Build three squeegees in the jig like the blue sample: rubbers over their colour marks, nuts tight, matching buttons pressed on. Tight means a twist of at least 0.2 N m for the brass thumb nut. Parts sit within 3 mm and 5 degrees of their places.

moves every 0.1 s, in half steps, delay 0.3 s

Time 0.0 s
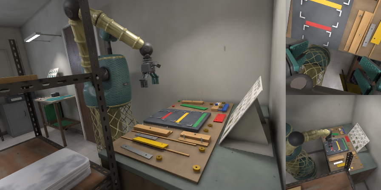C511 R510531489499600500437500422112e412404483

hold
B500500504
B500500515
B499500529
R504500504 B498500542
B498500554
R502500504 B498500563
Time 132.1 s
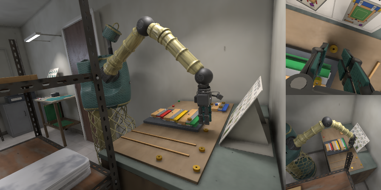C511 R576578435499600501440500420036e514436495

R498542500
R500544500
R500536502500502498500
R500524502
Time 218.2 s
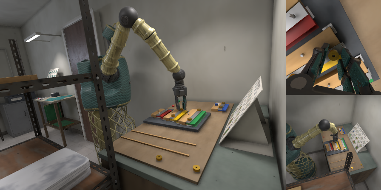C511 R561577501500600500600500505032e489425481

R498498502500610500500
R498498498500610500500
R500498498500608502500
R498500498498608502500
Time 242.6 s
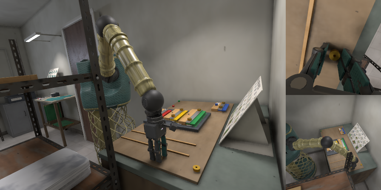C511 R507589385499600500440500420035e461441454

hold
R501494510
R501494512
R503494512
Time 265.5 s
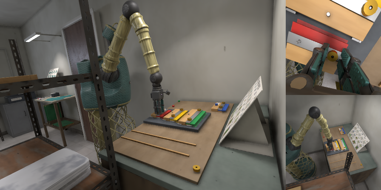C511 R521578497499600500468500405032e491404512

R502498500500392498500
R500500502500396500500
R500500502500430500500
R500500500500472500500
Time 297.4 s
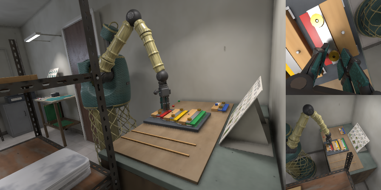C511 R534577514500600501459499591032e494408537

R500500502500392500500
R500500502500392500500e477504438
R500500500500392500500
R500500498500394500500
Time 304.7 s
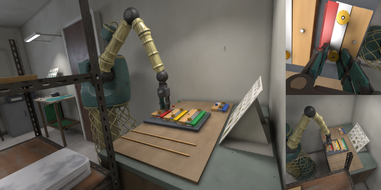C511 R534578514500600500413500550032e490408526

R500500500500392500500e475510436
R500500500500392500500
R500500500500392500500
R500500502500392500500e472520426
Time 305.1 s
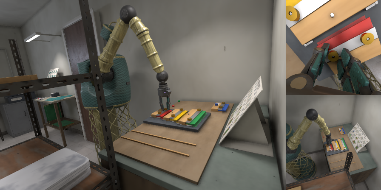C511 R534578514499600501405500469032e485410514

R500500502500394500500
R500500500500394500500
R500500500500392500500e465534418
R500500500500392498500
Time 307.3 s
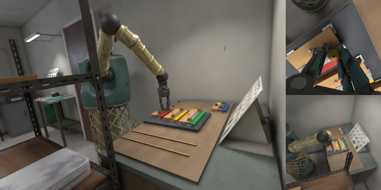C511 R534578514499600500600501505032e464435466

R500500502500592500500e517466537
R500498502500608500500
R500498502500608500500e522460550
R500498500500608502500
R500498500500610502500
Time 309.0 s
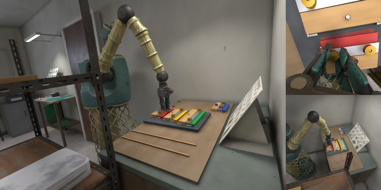C511 R534578514500600501403500476022e486409517

R500498500498608500500
R498498500498608500500e521500559
R498498500500608502500
R498498500500608502500
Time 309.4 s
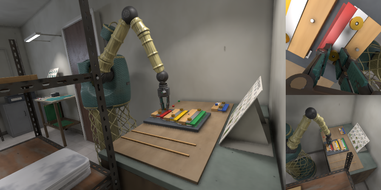C511 R534578514500600501417499556022e492408530

R500500500500608500500
R500500500498608500500e521510565
R498500500500608502500
R498498500500600502500
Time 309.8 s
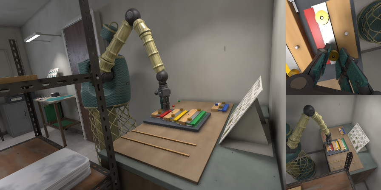C511 R534578514500600501485499599022e496409542

R500498500500562500500
R500500500498522500500
hold
R498498500
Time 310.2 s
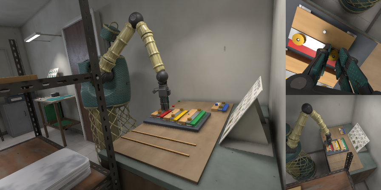C511 R534578514500600501557499582022e500411554

R498498500500490500510
R500498500500452500500
R500498500500412500500
R500500500500394500500e476486430
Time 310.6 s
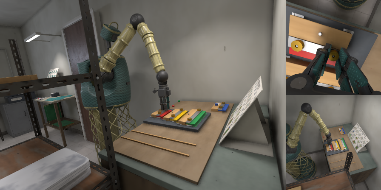C511 R534578514500600500560500580022e501411554

R500500500500392500500
R500500502500392500500
R500500502500392500500
R500498500500392500500
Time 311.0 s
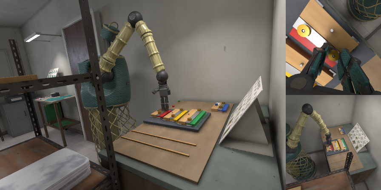C511 R534578514500600500499500600033e496409541

R500500500500392500500e477498438
R500500500500392500500
R500500500500392500500
R500498502500392500500
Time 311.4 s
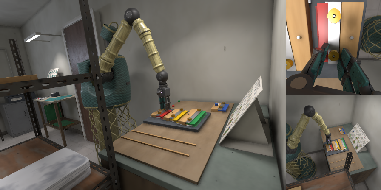C511 R534578514499600500425499566033e491408529

R500500502500392500500
R500500500500394500500e475510432
R500500500500394500500
R500500500500392500500
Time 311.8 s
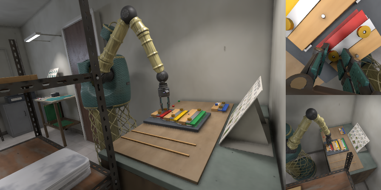C511 R534578514500600500401500489033e487409517

R498500502500392500500
R500500502500392500500e467528418
R500500500500392500500
R500500498500392500500
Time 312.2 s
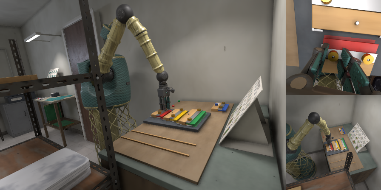C511 R534578514499600500441500419033e480413502

R500500500500392500500e468540422
R500500502500392500500
R500500500500392500500
R498500500500392500500e473544438
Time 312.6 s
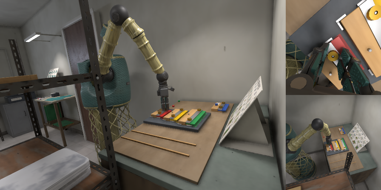C511 R534578514499600500520500402033e473421484

R500500502500392498500
R500500502500392498500e476542450
R500500502500400500500
R500500500500438500500
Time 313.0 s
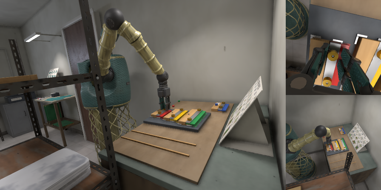C511 R534578514499600500586501449033e467430471

R500500500500478500500
hold
hold
R500500502500546500468e507488513
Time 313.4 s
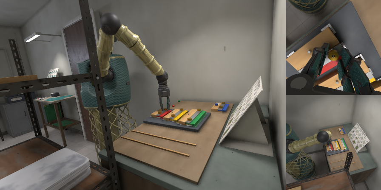C511 R534578514500600500600500505033e464435466

R500500500500590500500
R500498502500604500500
R500498502500606500500e520462547
R500498500500606502500
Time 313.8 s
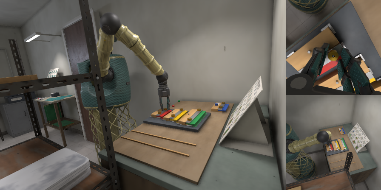C511 R534578514500600500598500482022e466432469

R500498500500606502500
R500498500500606500500e527458564
R500498502500606500500
R500498500500606500500
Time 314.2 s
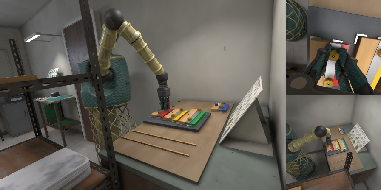C511 R534578514499600501555501417021e471423481

R500498500500606502500e530466572
R500498502500606502500
R500498500500604502500e528474572
R500498500500604500500e525480568
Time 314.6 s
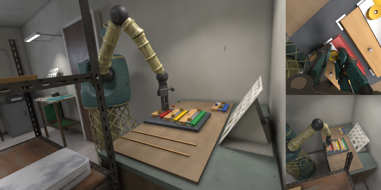C511 R534578514500600501477501403021e478415496

R500498500500606500500
R500498500498606502500
R500498500498600502500e523490560
R500498500498578500500
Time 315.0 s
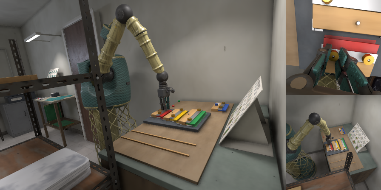C511 R534578514500600501414501449021e484410511

R500498500500556500500
R500498500500546500500
R500498500500542500500
R500500500500486500500
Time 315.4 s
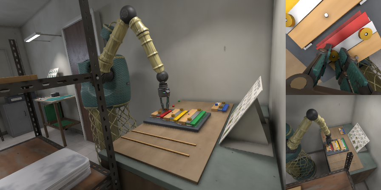C511 R534578514500600500401499513021e488409521

hold
R500500500
R500500500500500500500
hold
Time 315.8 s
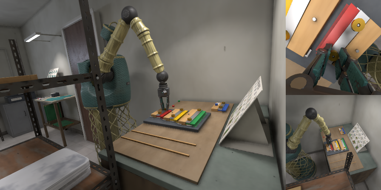C511 R534578514499600501402499521021e489409522

R500500502500508500500
R500500502500526500500
R500500500498540500500
R500500500498546500500
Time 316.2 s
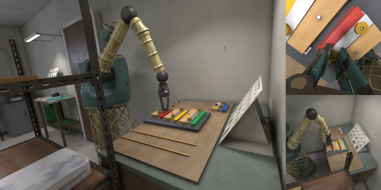C511 R534578514499600501403499522021e489409522

R500500500500546500500
R500500500500542500500e505500516
R500500500500536500500
R500500500500524500500
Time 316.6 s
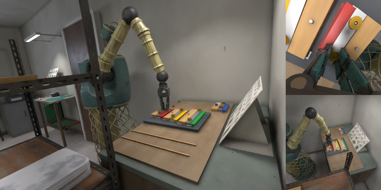C511 R534578514499600500412499548022e491408527

R500500500500516500500
R500500500500510500500
R500500500500508500500
R500500500500508500500
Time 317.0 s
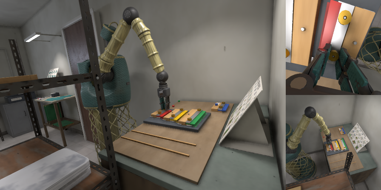C511 R534578514499600501425499566022e492408529

R500500500500506500500
hold
hold
R500500500498514500500
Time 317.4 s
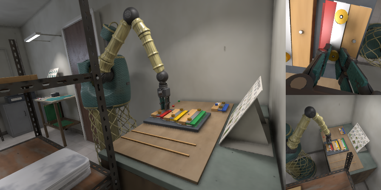C511 R534578514499600501430499571022e492408530

R500500500498528500500
R500500502500532500500
R500500500500530500500
R498500500500520500500
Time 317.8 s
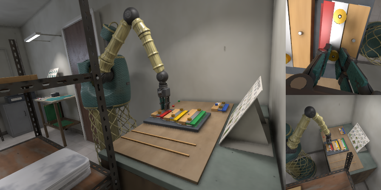C511 R534578514499600500435499576021e493408533

hold
hold
R500498500500518500500
R500498500500538500500
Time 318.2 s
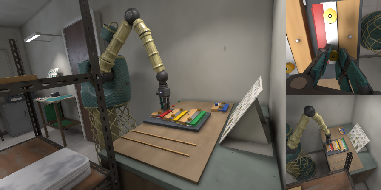C511 R534578514500600500449499586021e493409535

R500500500500546500500
R500500500500544500500
R500500500500534500500e505500514
R500500500500490500500
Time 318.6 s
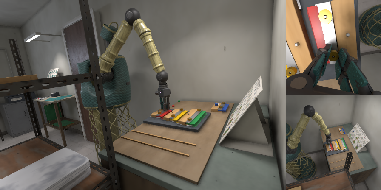C511 R534578514500600501466499594022e495409538

hold
hold
hold
hold
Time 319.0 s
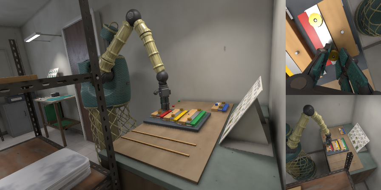C511 R534578514500600501473499596022e495409538

R500500500500518500500
R500500500500536500500
R500500500500540500500
R500500500500538500500
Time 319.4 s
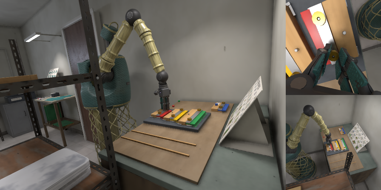C511 R534578514500600501474499597022e495409538

R500500500498528500500
R500500500498516500500
R500500500500512500500
R500500500500510500500
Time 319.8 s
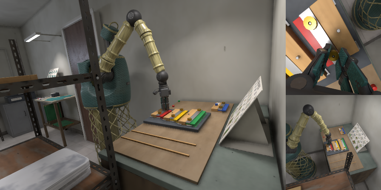C511 R534578514500600501501499600022e497409543

R500500500500510500500
R500500500500510500500
hold
hold
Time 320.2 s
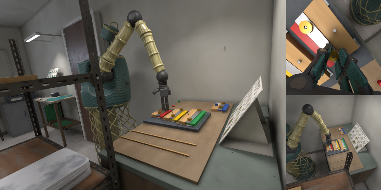C511 R534578514500600501510499599021e497410544

R500500500500516500500
R500500500500528500500
R500500500500532500500
R500500500500530500500
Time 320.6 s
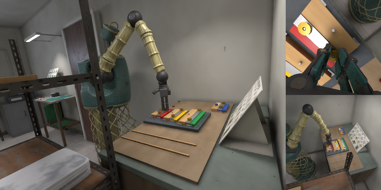C511 R534578514500600501515499599021e498410545

R500500500500520500500
hold
hold
R500500500498502500514
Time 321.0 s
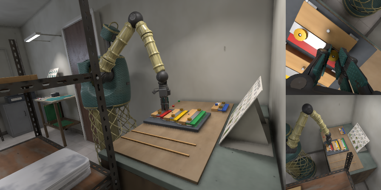C511 R534578514500600501536499593021e499410549

hold
R500500500500500500500
hold
R500496500
